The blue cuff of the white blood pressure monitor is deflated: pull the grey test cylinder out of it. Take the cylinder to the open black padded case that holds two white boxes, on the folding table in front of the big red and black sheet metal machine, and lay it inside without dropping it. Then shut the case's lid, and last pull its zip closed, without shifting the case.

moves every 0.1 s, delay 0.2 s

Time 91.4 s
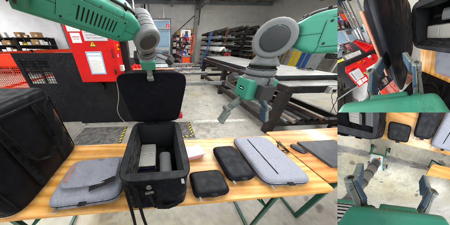C529 R557553333500600500600500507116e625492284 L480529391495565576505576435043e431478283

L501526462508500501500e522484476
L501529461509500501500e527488479
L501532462510500500500e523496489
L501535465510499500500e508506506
L501537467509499500500e505512517
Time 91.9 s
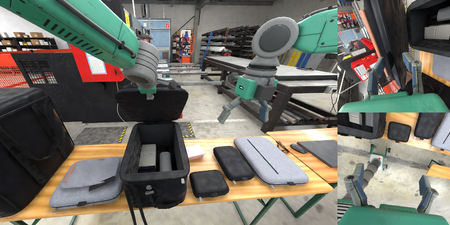C529 R557553334500600500600500507116e625492284 L482543372494554584503584446043e439468270

L501538469509500500500e513515519
L501540471509500500500e514521526
L501542473507499500500e511528533
L501544475504499500500e509534537
L500545477503500500500e507539538
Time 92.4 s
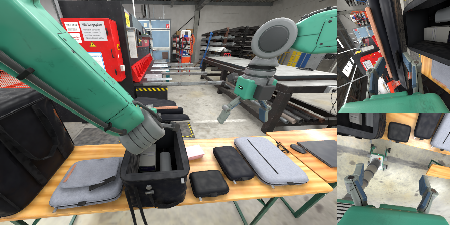C529 R556553334500600500600500507116e625492285 L483564353494539592503592461043e444474276

L500545478e504546540
L500546480e502552539
L500546480e506553533
L500546480e507554528
L501545480e507556524
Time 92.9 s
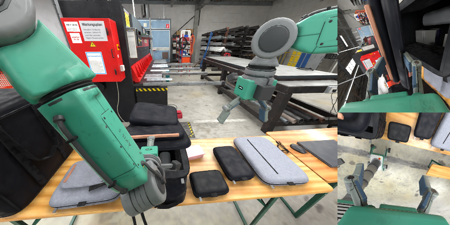C529 R556553334500600500600500507116e625492284 L484589341494535594503594465043e447495296

L500541482e509549517
L500535487
L499528492
L499522495
L499515497
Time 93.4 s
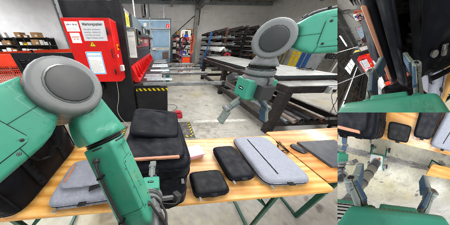C529 R557553334500600500600500507116e625492284 L484613332493534594503594466043e452522306

L499511498500500500500
L499507498
L499505498
L499505499
L499505499
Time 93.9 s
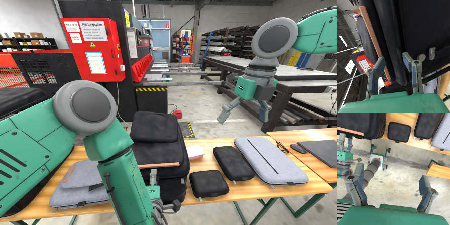C529 R556553334500600500600500507116e625492284 L484622331493534594503594466043e456530307

L499505499e495509503
L499504498e492511504
L498502499e493508503
Le497503501
hold
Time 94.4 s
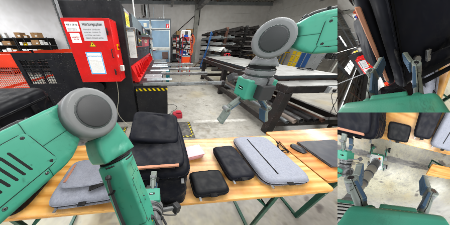C529 R556553334500600500600500507116e625492284 L484625331493534594502594466043e454534308

hold
hold
R493519498506500500460 L500496486497500500500
R486539498512500501460 L501491476494500500500
R484546497515500501460e500508508 L500474483489500499500
R484546497515500501460e497508512 L498458498485499499460
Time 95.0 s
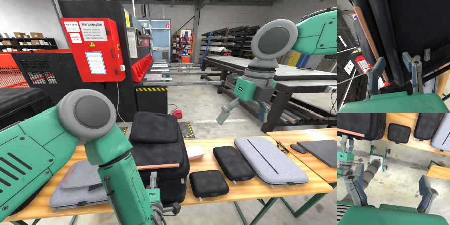C529 R555556334500600504600500507116e625493284 L484625329493536593503593464043e454534308

R484547497515500501460e492507515 L496454509483500499460
R483547498515500501466e486507518 L494460515482500498460
R483546497515500501500e482510523 L490473522482500498462
R484546496515500502500e479516528 L486485531482500498500
R484546497515500502500e477525533 L483495538482500498500
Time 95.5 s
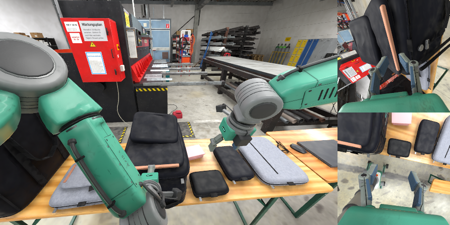C529 R547582333499595531600499507067e620495291 L483607328494560580504580440015e435510306

R484546497514499501500e474534536 L482502540482500498500
R481544495515499501500 L482506540482501498500e472508500
R477540491515500502500 L484509536484501498500e480514503
R474533488514500502500 L489515522490500499500e492517506
R473525487513500501500 L495519507
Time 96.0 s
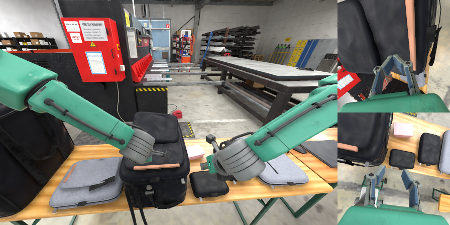C529 R539608332497583555600499507042e606509309 L476605349496584555506555417000e414505303

R472519484512500501500 L498517499
R471516483511500501500 L500511497
R469515483510500501500 L500505498
R471514484509500501500 L500503498
R482508490506499501500
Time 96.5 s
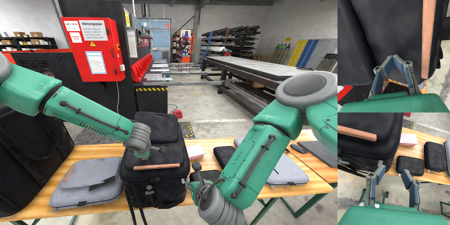C529 R525622325495568573600499507042e581531322 L473613355496588547507547412000e414511305

hold
hold
R501499499500500500500
hold
R500500501
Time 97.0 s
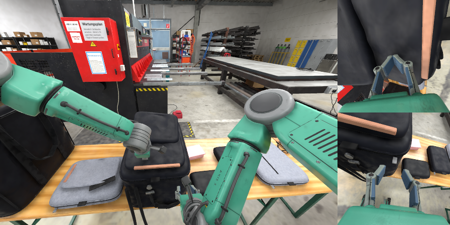C529 R517626321494561579600500508042e568540324 L473613355497588547507548412000e414511305

R500505510
R501510518
R501511517
R500508512
R499506510
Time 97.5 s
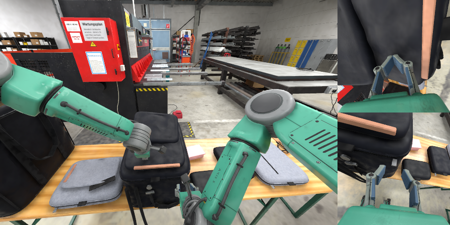C529 R517629326494561579600500507042e569541324 L473613355497588547507548412000e414512305

R499505509
R500503504
hold
R500499499
R500499499500500500460
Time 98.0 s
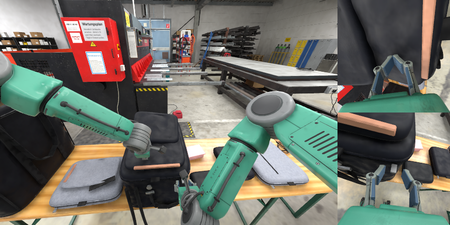C529 R516633331494561579600500507042e570542324 L473613355497588547507548412000e414511305

R500499499500500500460
R500499499500500500460
hold
R500498499500500500464
hold
R500498499
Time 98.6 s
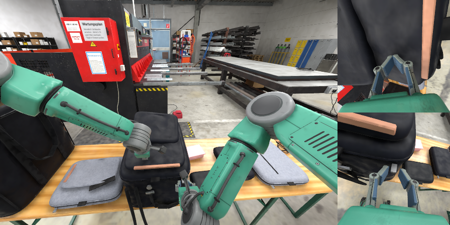C529 R516633331494561579600500508015e570542324 L473613355497588547507548412000e414511305

R492498499
R481498498
R469498497
R462498497
R460499497
